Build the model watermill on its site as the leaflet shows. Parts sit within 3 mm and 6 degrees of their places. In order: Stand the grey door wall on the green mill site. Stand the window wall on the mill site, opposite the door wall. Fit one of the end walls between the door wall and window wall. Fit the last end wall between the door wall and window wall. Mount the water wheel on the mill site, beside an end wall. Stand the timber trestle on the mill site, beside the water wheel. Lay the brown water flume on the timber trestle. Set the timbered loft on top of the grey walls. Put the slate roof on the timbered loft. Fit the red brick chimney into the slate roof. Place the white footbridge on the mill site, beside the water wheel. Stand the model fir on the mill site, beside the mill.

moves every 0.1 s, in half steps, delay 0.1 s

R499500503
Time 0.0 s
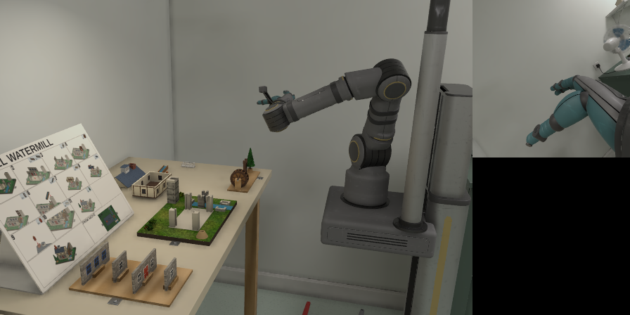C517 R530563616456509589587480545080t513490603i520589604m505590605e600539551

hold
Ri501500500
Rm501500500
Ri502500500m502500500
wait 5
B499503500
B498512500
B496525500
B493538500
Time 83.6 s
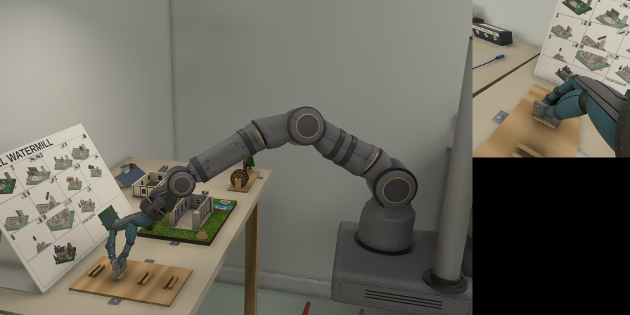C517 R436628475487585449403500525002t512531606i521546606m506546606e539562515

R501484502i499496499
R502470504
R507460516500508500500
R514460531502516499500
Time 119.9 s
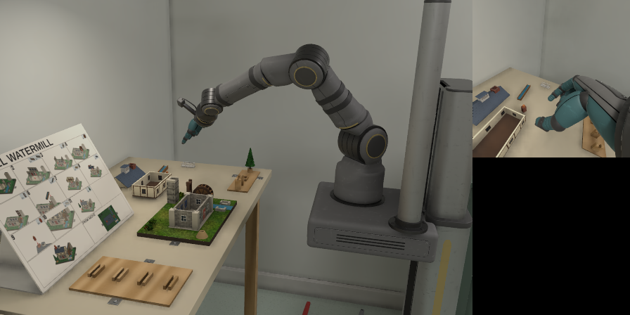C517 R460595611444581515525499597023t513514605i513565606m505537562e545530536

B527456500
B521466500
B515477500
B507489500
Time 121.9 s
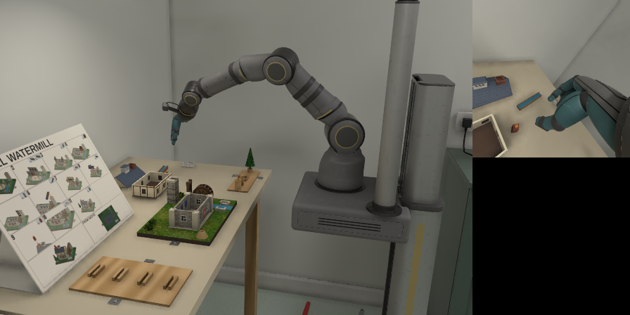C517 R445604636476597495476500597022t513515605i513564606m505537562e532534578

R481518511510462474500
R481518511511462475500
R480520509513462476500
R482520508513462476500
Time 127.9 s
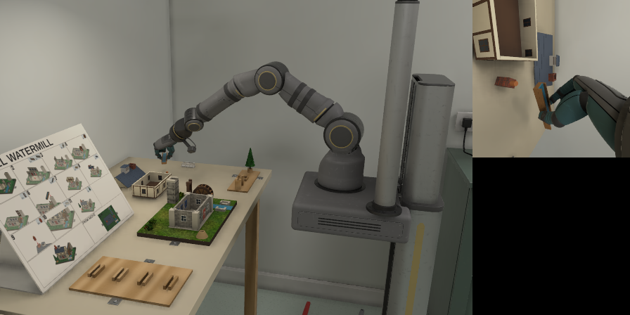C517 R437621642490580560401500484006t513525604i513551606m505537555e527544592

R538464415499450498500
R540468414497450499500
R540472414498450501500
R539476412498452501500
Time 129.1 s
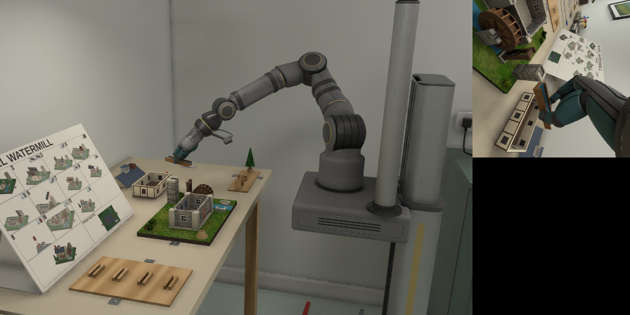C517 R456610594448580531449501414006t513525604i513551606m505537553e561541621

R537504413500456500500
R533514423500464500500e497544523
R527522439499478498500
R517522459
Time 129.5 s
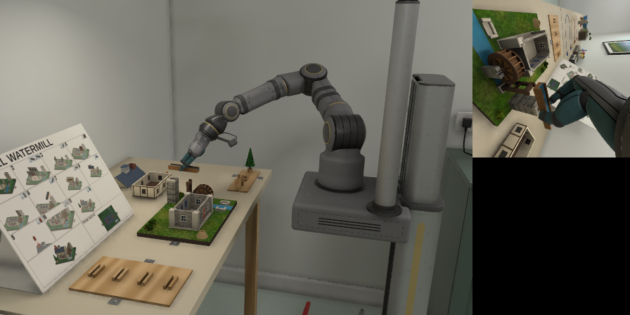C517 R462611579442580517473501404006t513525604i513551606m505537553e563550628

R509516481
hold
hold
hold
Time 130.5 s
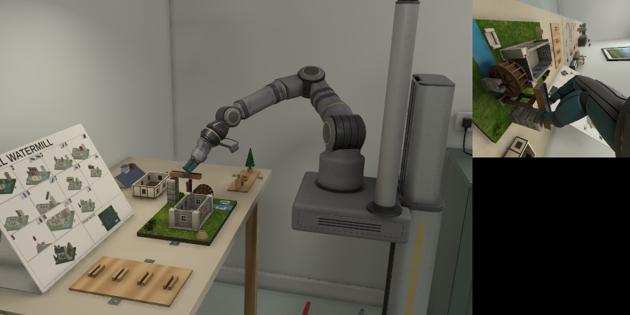C517 R463614576442580514476499403006t513525604i513551606m505537553e561552629

R498516501
R500516500
R500512500
hold
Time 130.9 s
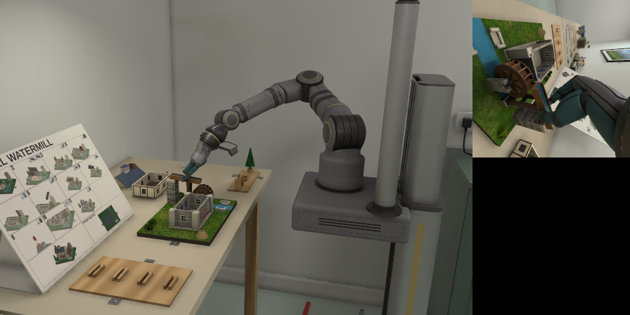C517 R463617576442581512477498403006t513525604i513551606m505537553e561556630

hold
hold
Rt501507498i502491497m500501499
Rt500502499i500497499m500501500
Rt500499500i500501500m500499500
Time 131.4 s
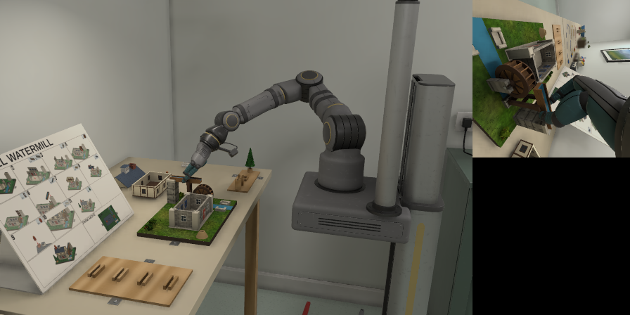C517 R463617576442581512477498403006t513525604i513551606m505537553e560556630

Rt500499500m500499501
Rt500498500i500502500
Rt500498500i499502500
Rt500495500i499507499m500500501
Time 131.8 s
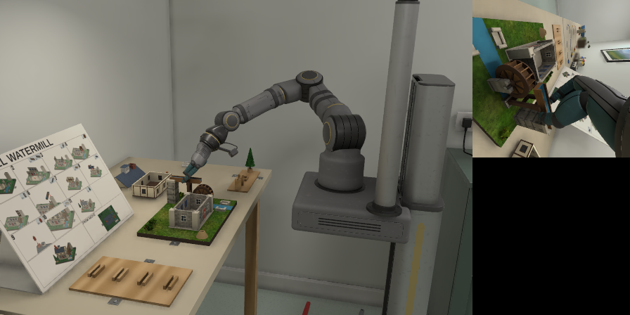C517 R463618576442581512477498403009t512523604i513553606m505537554e560556630

Rt501494500i500509499m500500504
Rt500496500i500507499
Ri500503500
R500498500m500500505
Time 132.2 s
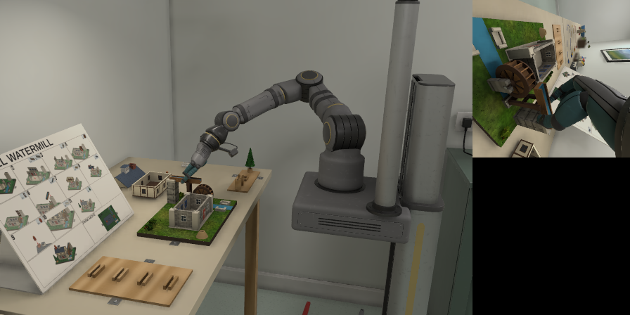C517 R463618576442581512477498403018t513518604i512561605m505537557e560556630

R506490499
R513478499m500500504
R513468501
R508464503
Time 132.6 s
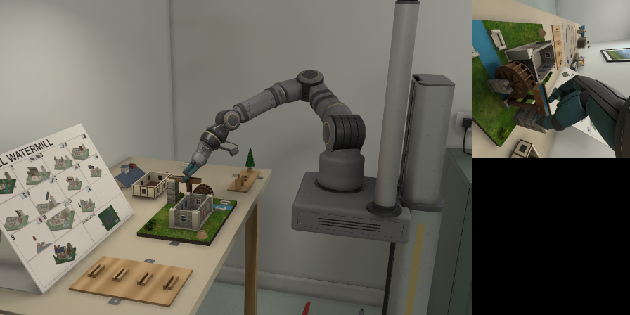C517 R464616576443581512477498403018t512517604i512561606m506536561e562555630

R497468512
R489476518
R488486517
hold
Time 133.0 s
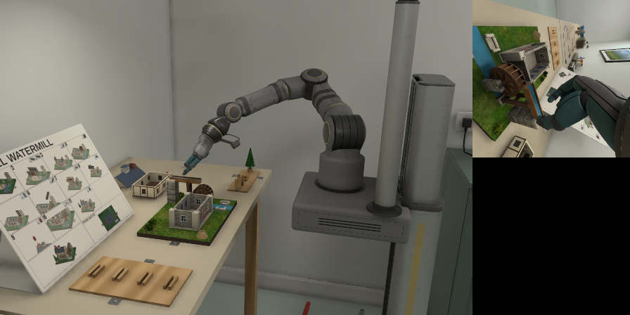C517 R464611577442581512477498403018t512517604i512561606m506536562e564554630

R498498501
hold
hold
hold
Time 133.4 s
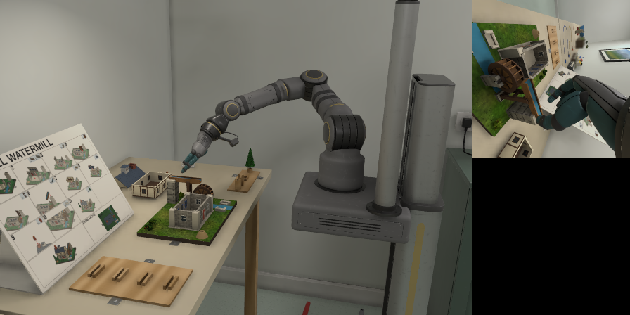C517 R463610578442581512477498403018t512517604i512561606m506536562e564555631

hold
R498500501
hold
R497500499
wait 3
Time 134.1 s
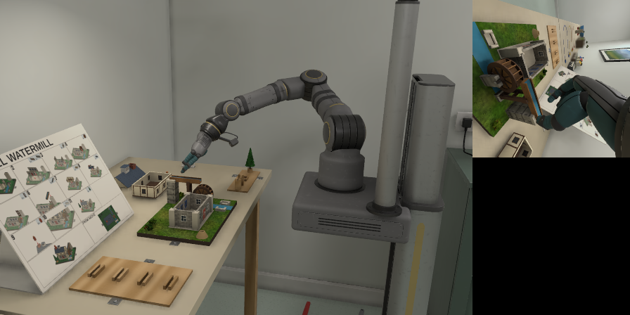C517 R463610578442581512477498403018t512517604i512561606m506536562e563555630

hold
Rt500495501i500507500m499501504
Rt500479501i500524497m498510521
Rt499464494i503538490m497539534
Rt500461487i502540485m497566526
Rt499470485i505527488m500565508
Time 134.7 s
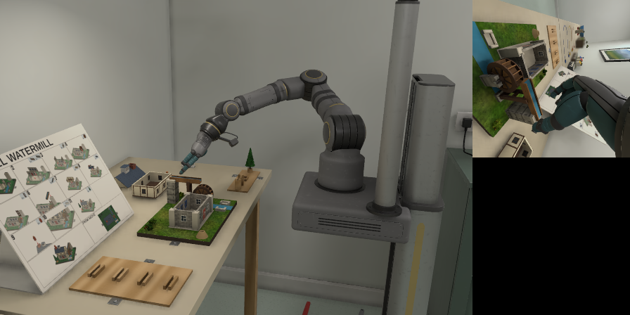C517 R463610578442581512477498403051t512499606i513582603m504545583e563555630

Rt501483488i504514491
Rt501493494i503505496
Rt501497496
R499500503t500502501i500497502m500498502
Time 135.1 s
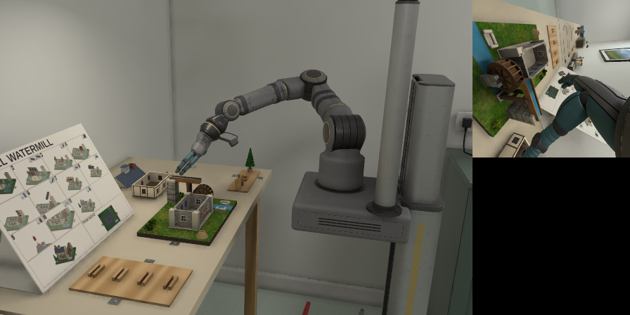C517 R463610578442581512477498403080t512470591i517609590m504609592e563555630

R491500513500504496500t500508506i500491507m500491507
R480500524499510492500t500511509i500489509m500489509
R474500529495520485500t500510508i500490508m500490508
R472500530493528479500i500496503m500495503
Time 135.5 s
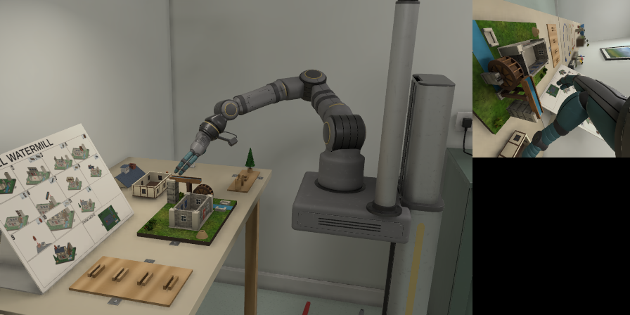C517 R462610579444582513475498403080t513476595i518603595m504603597e562555630

R473498528491534475500t500501501m500499500
R475498527490536474500t500497497i500496501m500497500
R477500526488536473500t500497497i500498501m500499501
R477500526486536473500t500502500
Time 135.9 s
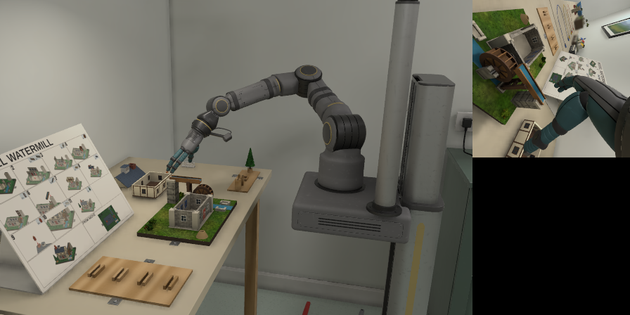C517 R458610585459590517458498409080t513480599i518598599m504598600e558551627

R475500527487536475500t500502501m500501500
R475500527485536476500t500500501m500500501
R476502529483536477500t500501501m500499500e474504490
R476502530481536478500t500503501i500498501m500497501
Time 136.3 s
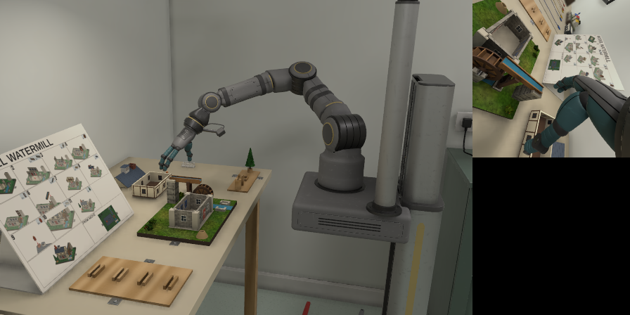C517 R454611589477596516439499421080t513481598i517596600m504597601e553548623

R476502529480536480500t500501500i501500500m500499500
R476504529480536480500t500502501i500499500m500499500
R477504528478536481500t500499500i500501500m500501500
R478504530477536482500
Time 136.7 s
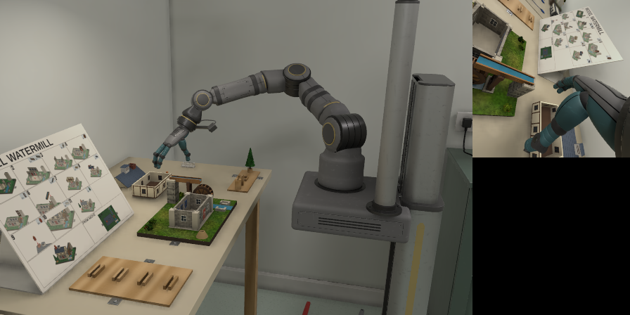C517 R450611595494600506421499439080t513483599i518595600m504596601e547550621

R478504530476536485500
R476504530476536487500
R478504530475536487500
R478506530474534490500
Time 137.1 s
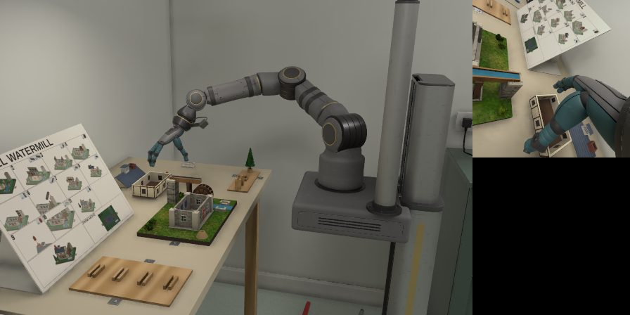C517 R446612599504600491410500457080t513482599i518596600m504596602e544553621

R479506531474534490500
R478508530473536493500
R480506529473536493500
R480508529472536495500
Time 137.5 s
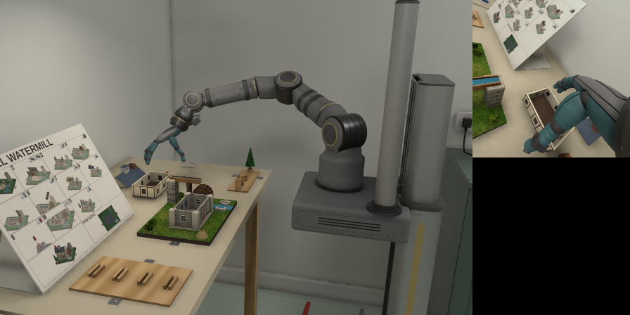C517 R443613603506597476403500475080t513482599i518596600m504596602e542556621

R480508529472536495500
R481510531472536497500
R482512528471536500500
R482512528472536502500
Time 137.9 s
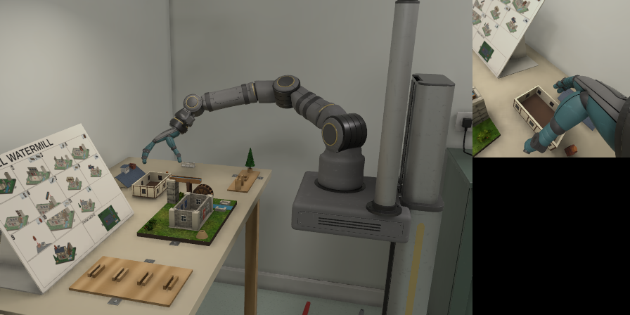C517 R440615608501591459400500497080t513482599i518596600m504596602e542559622

R478516530473534503500
R476520530476532504500
R477528526482524504500
R480532518490514502500
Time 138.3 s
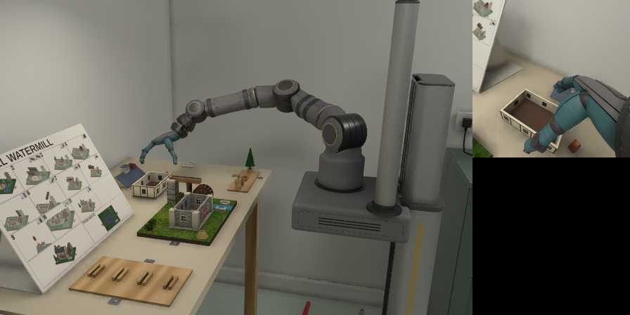C517 R435618613489582444402500520080t513482599i518596600m504596602e542565624

R486526508
R493514503498502501500
R498502501
hold
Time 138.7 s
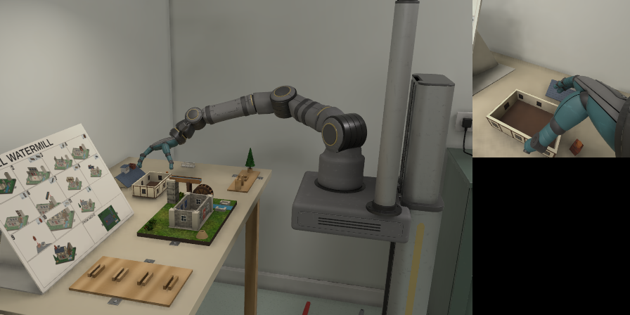C517 R433622615486580442403500524080t513482599i518596600m504596602e541568624

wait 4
R502498499
hold
hold
hold
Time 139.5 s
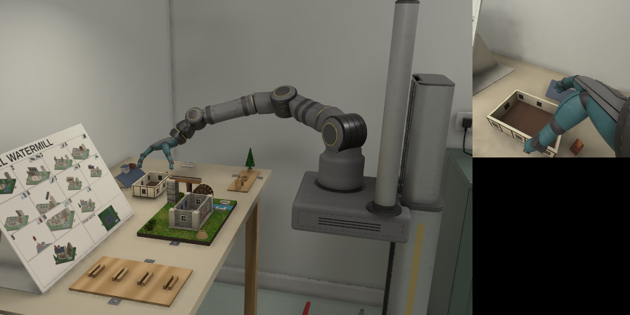C517 R433621615485580442403500524080t513482599i518596600m504596602e541568624

R498514490
R495530478e491520500
R493542470
R493540470
R495534474
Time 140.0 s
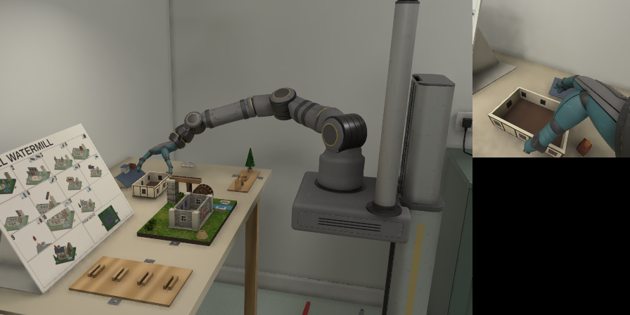C517 R432626612486580442403500524080t513482599i518596600m504596602e540570624

R496530476
R497520484
hold
hold
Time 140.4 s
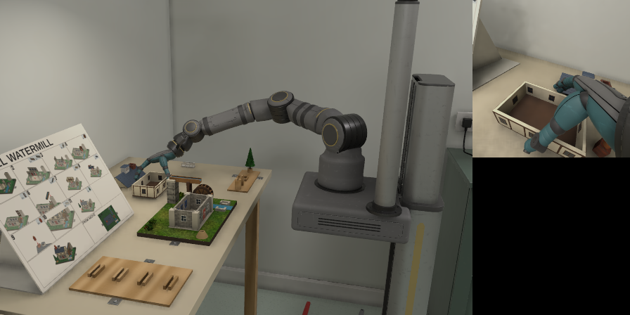C517 R431631607485580442403500524080t513482599i518596600m504596602e539572623

hold
Rt500503501i500496502m500497501
Rt500505503i500494504m500495503
hold
Ri500494503m500496503
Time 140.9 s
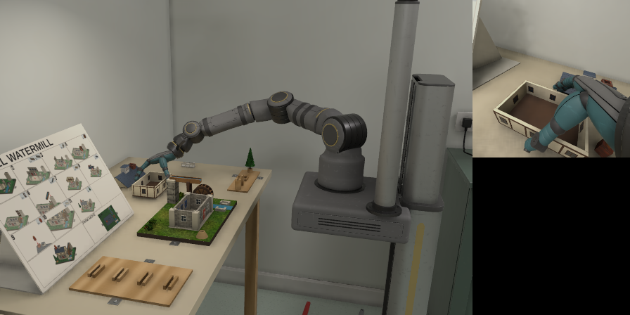C517 R431631607485580442403500524080t513484600i518594602m504594603e539572623

Rt500505502i500495502m500495501
Rt500506502i500495502m500494501
Rm500495500
Rt500499499i500499500m500494500
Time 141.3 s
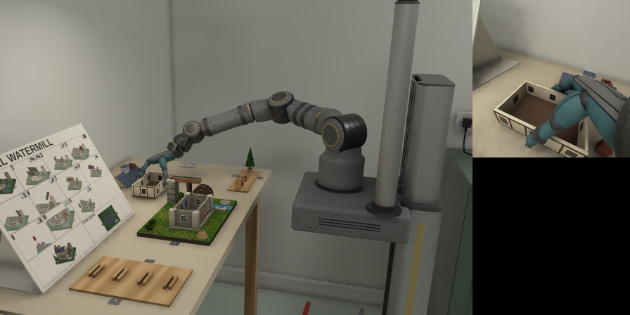C517 R431631607485580442403500524080t513489603i518588605m504588605e539572623

Rt500498499i500499500m500495500
Rm500495500
Rt500499500i500501500m500495500
Rm500495500
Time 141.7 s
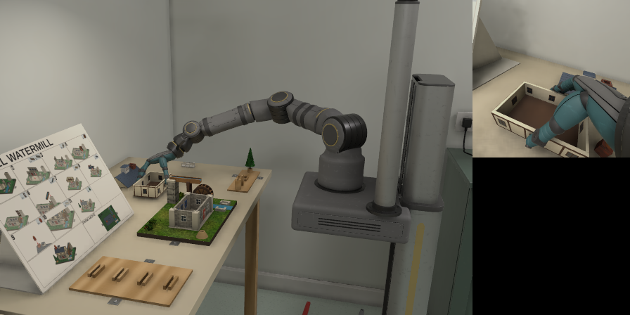C517 R431631607485580442403500524080t512487602i518585605m504582605e539572623

Rt500502501i500501500m500500501
Rt500508502i500497501m500499500
Rt500513503i500494501m500497500
Rt500514503i500492502m500495500
R500498500t500510502m500493500
